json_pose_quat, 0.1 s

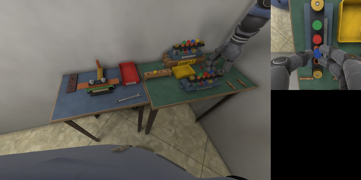R 690 -311 134, -1 1 -100, 91 40 0, 10, tips 0 -17 176, 15 17 178, -15 16 178. Base. Camera 127 14 556, 57 16 -80, 27 -96 -1
{"arm": {"position": [0.690, -0.311, 0.134], "rotation": [0.005, -0.546, -0.838, -0.001], "gripper": 0.010, "thumb": [0.000, -0.017, 0.176], "index": [0.015, 0.017, 0.178], "middle": [-0.015, 0.016, 0.178]}, "base": [0.000, 0.000, 0.000]}

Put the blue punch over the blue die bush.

{"arm": {"position": [0.690, -0.311, 0.126], "rotation": [0.004, -0.545, -0.838, -0.002], "gripper": 0.000, "thumb": [0.000, -0.011, 0.174], "index": [0.015, 0.013, 0.176], "middle": [-0.015, 0.012, 0.176]}}
